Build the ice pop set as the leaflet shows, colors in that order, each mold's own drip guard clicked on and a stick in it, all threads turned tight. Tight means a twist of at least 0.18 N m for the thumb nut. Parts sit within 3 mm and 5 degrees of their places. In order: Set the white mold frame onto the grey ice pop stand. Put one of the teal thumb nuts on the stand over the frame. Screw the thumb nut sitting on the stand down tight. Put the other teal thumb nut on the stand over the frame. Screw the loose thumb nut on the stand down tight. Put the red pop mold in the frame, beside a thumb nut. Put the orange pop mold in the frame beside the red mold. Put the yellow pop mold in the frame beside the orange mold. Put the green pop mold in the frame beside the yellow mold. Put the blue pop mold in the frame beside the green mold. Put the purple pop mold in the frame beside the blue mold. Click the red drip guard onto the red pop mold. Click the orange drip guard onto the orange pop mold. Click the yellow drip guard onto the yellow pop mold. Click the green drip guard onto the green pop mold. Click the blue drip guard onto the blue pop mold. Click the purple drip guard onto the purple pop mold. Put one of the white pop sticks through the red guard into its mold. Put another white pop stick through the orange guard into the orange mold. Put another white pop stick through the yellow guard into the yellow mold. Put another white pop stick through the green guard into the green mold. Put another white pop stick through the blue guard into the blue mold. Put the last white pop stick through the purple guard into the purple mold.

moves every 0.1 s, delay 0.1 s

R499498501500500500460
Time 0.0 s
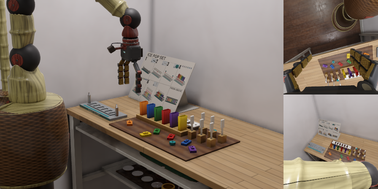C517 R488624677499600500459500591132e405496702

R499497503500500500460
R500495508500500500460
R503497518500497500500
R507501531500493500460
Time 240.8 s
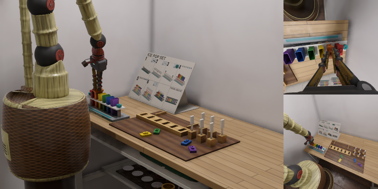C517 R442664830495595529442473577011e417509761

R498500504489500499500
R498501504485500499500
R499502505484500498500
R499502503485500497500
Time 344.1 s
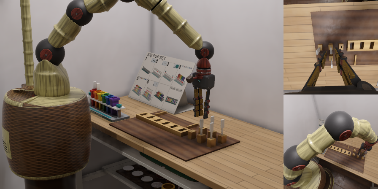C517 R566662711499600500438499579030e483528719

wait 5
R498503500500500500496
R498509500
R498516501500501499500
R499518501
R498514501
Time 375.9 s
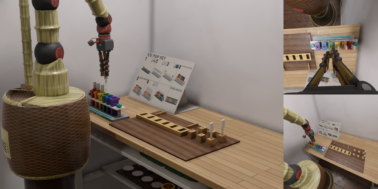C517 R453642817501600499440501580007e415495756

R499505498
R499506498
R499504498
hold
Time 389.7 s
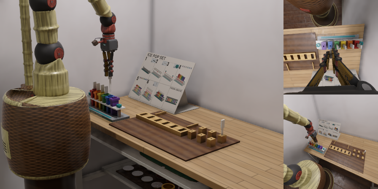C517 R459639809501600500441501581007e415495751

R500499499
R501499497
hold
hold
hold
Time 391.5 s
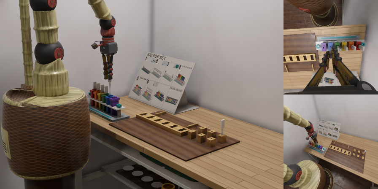C517 R458644808501600500441501581007e416496753

hold
R499498499
hold
hold
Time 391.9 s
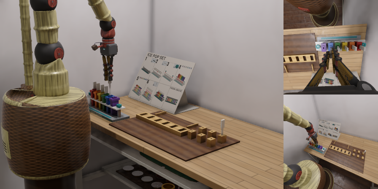C517 R458645808501600500441501581007e416496753

R500504499
R500510499
R500519498
R500525499
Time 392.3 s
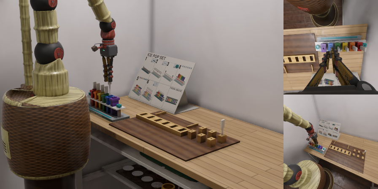C517 R458648808501600499441501581007e419498756

R499528498
R500524499
R500516498
R500508498
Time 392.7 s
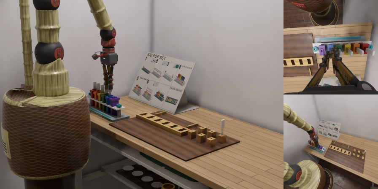C517 R458659808501600499441501581007e424502762

R499503498
hold
R499499499500500501500
hold
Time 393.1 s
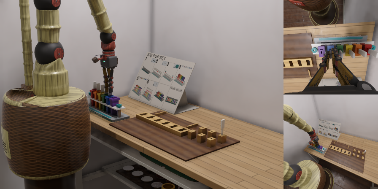C517 R458661808501600500441501581007e424503763

hold
hold
R499499499500500500515
hold
hold
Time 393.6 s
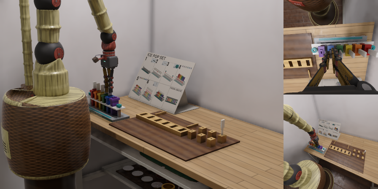C517 R458661808500600499441500581007e424503763

hold
hold
hold
R500495498
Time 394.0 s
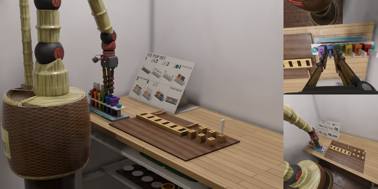C517 R458661808500600499441500581022e424503763

R500490498
R500482498500500500508
R501475497
R509472492
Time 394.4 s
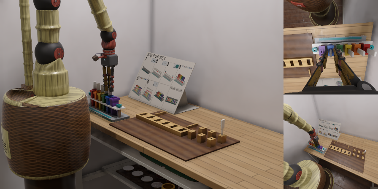C517 R458656808500600499441500581022e422500759

R522477482
R534485474
R541492469
R544497466
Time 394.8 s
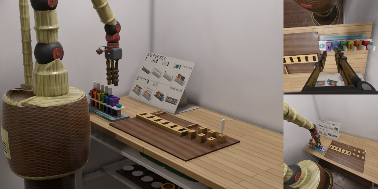C517 R468649801499600500441500581030e423498753

R545500465
R545502464
R545502464499500498500
R546503463
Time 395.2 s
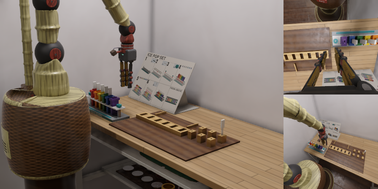C517 R486649787499600500441499581030e432499749

R546503463
R546503463499499499500
R547502464
R547502464
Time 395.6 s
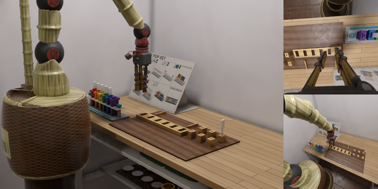C517 R505650773499600500440499580030e442503745

R546503464
R545503464
R546503464
R546503464
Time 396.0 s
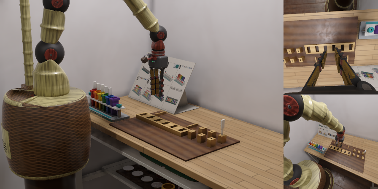C517 R523652759499600500440499580030e454508740

R546503464
R545503464499499499500
R546503465
R546503465
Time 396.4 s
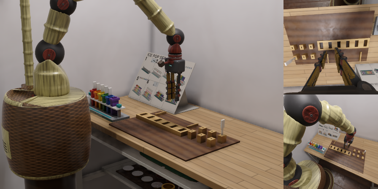C517 R542653744499600500439499580030e466515735

R545503465
R545503465
R545503466
R544503466
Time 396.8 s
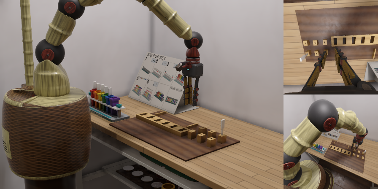C517 R561655730499600500439499579030e478524728

R543503467
R540504470
R536504473
R530505478500499499500
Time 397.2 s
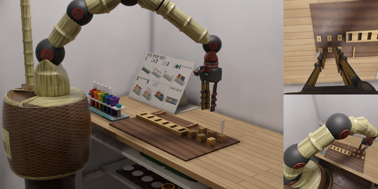C517 R579657717499600500439499580030e489536722

R523506482
R516506488
R508505493
R503502498
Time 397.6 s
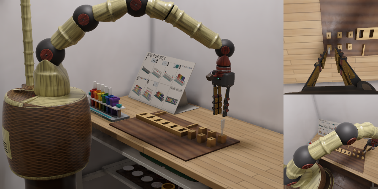C517 R588660710499600501439499579030e494544718

R500501500
Re505502500
hold
hold
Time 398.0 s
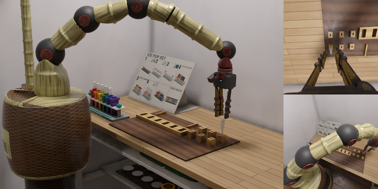C517 R589661709500600500439500579030e494544718

hold
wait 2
R498498500
R497498501
hold
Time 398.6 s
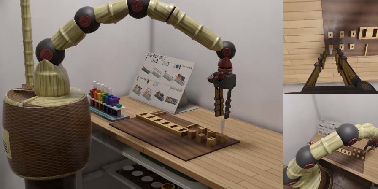C517 R589661709500600500439500579030e494544718

R497498502
hold
hold
hold
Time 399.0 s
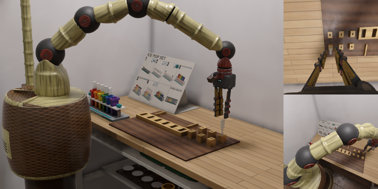C517 R588661710500600500439500579030e494544719

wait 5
R499503500500500500496
R500509501
R500517501
R500519501
R499515501
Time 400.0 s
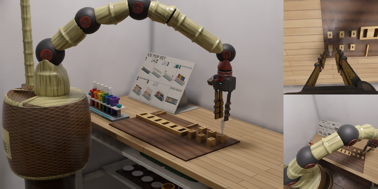C517 R589667710499600500439499579030e496548718

R498509501
R498503501
hold
R499498500
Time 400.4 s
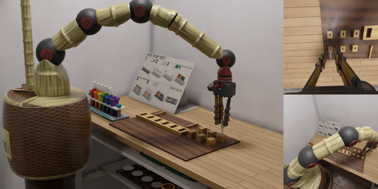C517 R589671710500600500439499579026e497549718

R499498500500500499474
hold
hold
hold
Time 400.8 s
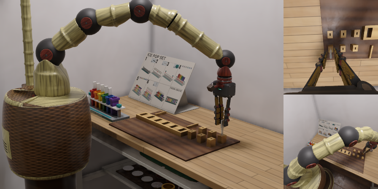C517 R589671710500600500439500579020e497549718

hold
hold
hold
hold
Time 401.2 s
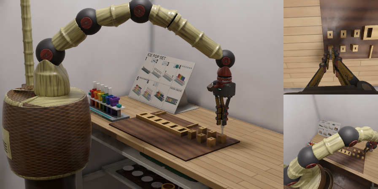C517 R589671710500600500439500579007e497549718

R498497500
R498493500
R498487501
R499478501
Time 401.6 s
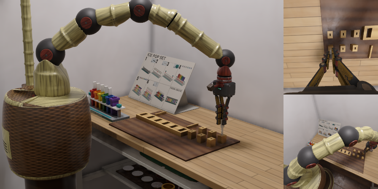C517 R589669710500600500439500579007e496548718

R498473501
R494474504
R487479508
R477484516
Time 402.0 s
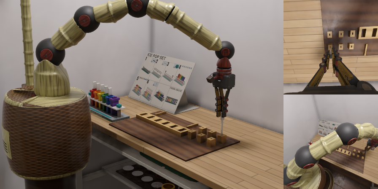C517 R587660711501600500439500579007e493541719

R468484523
R460487529
R456487531
R454489532
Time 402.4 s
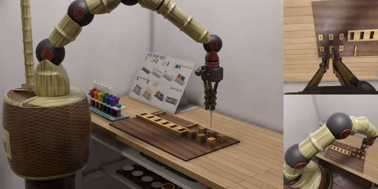C517 R572655722501600500439501579007e483528725

R454490533
R453490534500501501500
R452490534
R452490534
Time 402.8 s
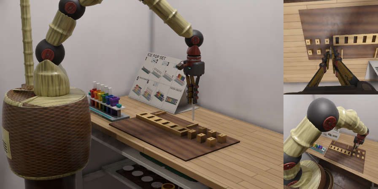C517 R554652735501600499439501580007e470516732

R453490534
R453490534
R453490534
R453491534
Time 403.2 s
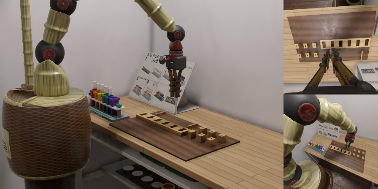C517 R535648749501600499439501580007e457508737

R453491534
R453490533
R453490533501501501500
R453490533
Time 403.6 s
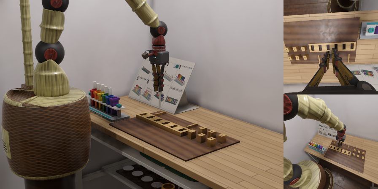C517 R516645763502600499440502580007e443501742

R453490533
R453490533
R453490534
R453490533
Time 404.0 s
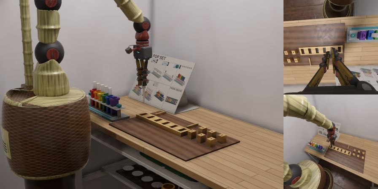C517 R497641777502600499440502580007e430497744

R453491533
R454491532
R456492531501501501500
R460493529
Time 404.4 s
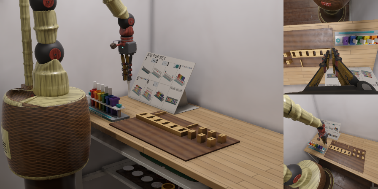C517 R479638790502600499441502580007e419494745

R464496526
R470498521
R477501515
R486502509
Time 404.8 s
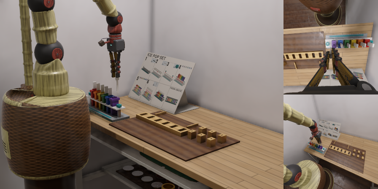C517 R466638799502600499441502581007e415494746

R493503505
R497502502
hold
hold
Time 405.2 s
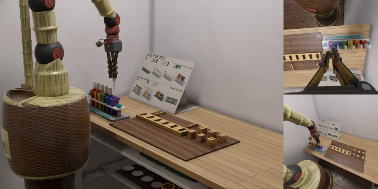C517 R464640801501600499441501581007e415494747

hold
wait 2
R501499498
R501499497
hold
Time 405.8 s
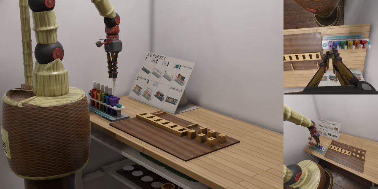C517 R465640801501600499441501581007e415494747

hold
hold
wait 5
R498503499
R497507498
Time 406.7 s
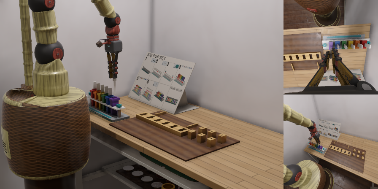C517 R465640801501600500441501581007e416494748

R497508498
R499506499
R499505498
R500506498
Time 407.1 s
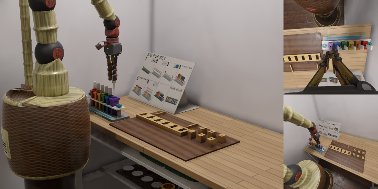C517 R464643801501600499441501581007e417495749

hold
hold
R499498499
hold
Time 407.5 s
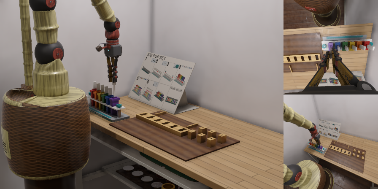C517 R464645800501600499441501581007e418496750

hold
R500504498
R500510498
R500520499
R500526500
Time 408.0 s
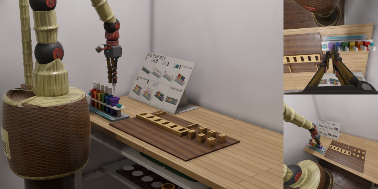C517 R464648800501600499441501581007e420497753

R499527499500500501500
R499523498
R500516498
R499510497
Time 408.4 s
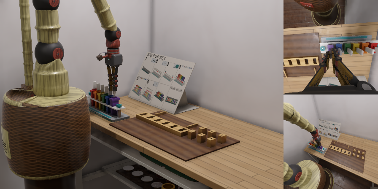C517 R464659800500600499441501581007e426502759

hold
hold
R500499499
hold
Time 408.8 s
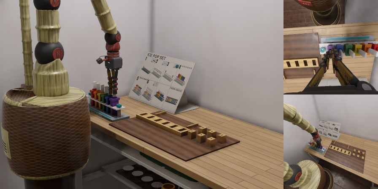C517 R464661800500600499441501581007e427502760

hold
R499499499500500500515
hold
hold
hold
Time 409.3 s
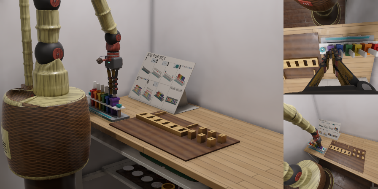C517 R464661800500600499441501581007e427502760

hold
hold
hold
hold
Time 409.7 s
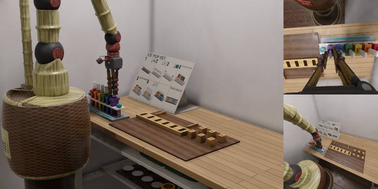C517 R464661800500600499441501581022e427502760

R500496498
R500492499
R499484499501500500540
R499474498501500500540
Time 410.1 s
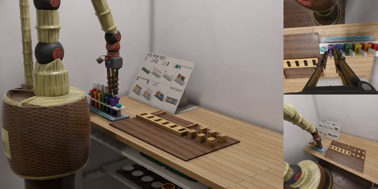C517 R464659800500600499441501581022e425501758

R498465496500500500540
R495459493500500500540
R490460489500500500540
R485466483500500501538
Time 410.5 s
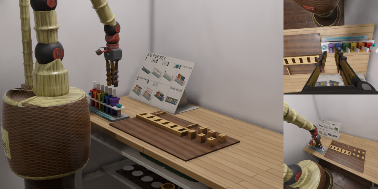C517 R463645799500600500441500581036e415494747

R484476481
R485486482
R488495486499500500500
R493501491
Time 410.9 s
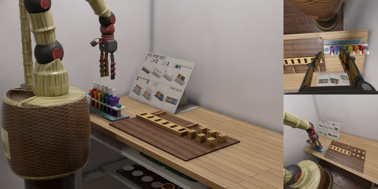C517 R457637792500600500441500581070e407492738

R497504496
hold
hold
hold
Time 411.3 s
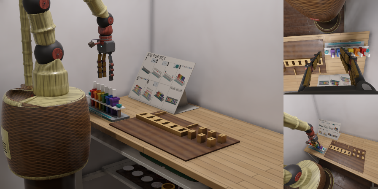C517 R456638791500600499441500581070e408492739

hold
hold
hold
hold
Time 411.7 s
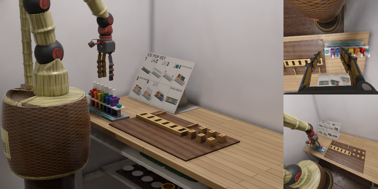C517 R456638791500600500441500581070e408492739

hold
hold
hold
hold
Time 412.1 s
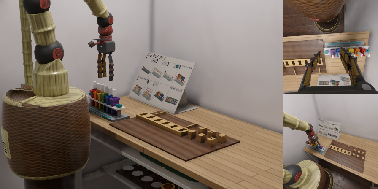C517 R456638791500600499441500581070e408492739

hold
hold
hold
hold
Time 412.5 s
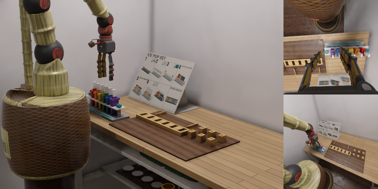C517 R456638791500600499441500581070e408492739

done
